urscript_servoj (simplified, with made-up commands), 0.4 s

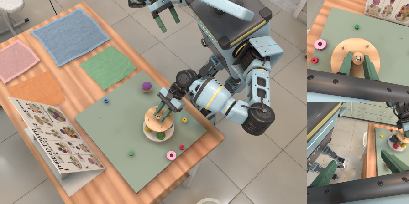R joints 101 32 -33 123 -61 89 -30, 326 -61 275, -21 74 -64, 83 48 28, 110. L joints 132 57 -96 123 -120 85 82, 550 283 141, 65 17 -74, 26 -97 0, 27. Torso joints 416. Base. Camera 816 772 1202, -22 -46 -86, -90 43 0
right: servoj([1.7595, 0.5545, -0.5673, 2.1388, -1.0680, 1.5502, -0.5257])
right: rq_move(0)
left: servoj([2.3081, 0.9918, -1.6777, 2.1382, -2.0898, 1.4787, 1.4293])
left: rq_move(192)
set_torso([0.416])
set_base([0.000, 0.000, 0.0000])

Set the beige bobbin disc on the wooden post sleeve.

left: servoj([2.2854, 0.9946, -1.6851, 2.1439, -2.1147, 1.4673, 1.4406])
left: rq_move(212)
